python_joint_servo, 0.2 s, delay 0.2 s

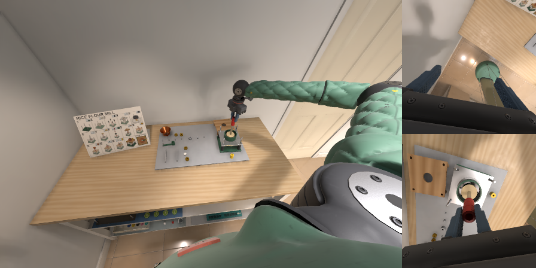R joints 83 78 -95 110 -96 79 -65, 655 -534 265, 0 0 -100, -99 -14 0, 23. L joints -2 113 14 112 115 -92 25, 589 555 633, 0 0 -100, 0 -100 0, 110. Torso joints 908. Base. Head -26 45. Camera 134 -36 810, 63 -31 -71, -44 -90 0
right.servo_j([1.448, 1.368, -1.666, 1.924, -1.675, 1.372, -1.139])
right.gripper.move(0.023)
left.servo_j([-0.034, 1.965, 0.243, 1.950, 2.010, -1.600, 0.442])
left.gripper.move(0.110)
torso.move(0.908)
base.move(0.000, 0.000, 0.000)
head.move(-0.457, 0.779)

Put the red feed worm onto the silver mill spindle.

right.servo_j([1.436, 1.366, -1.670, 1.922, -1.683, 1.359, -1.138])
right.gripper.move(0.000)
